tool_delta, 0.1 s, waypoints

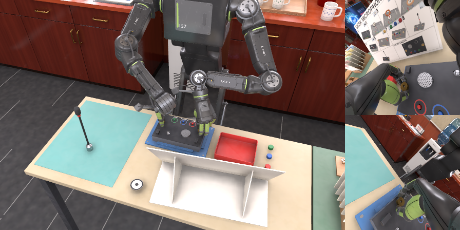R -68 926 923, 0 100 0, -10 0 100, 21, tips 15 27 124, 24 63 126, 6 63 125, -10 43 56, -22 41 51. L 100 927 866, -1 100 -1, -28 1 96, 20, tips 15 -28 124, 24 -64 125, 6 -63 126, -10 -43 56, -22 -42 51. Base. Camera 1789, -1 69 72, 100 2 0

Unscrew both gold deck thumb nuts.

R501499500500501499506t500496499i500503499m500504499r500500500l501499501 L500500500499498499505t501503500i500496500m500496500r500500500l501500501 B500500500
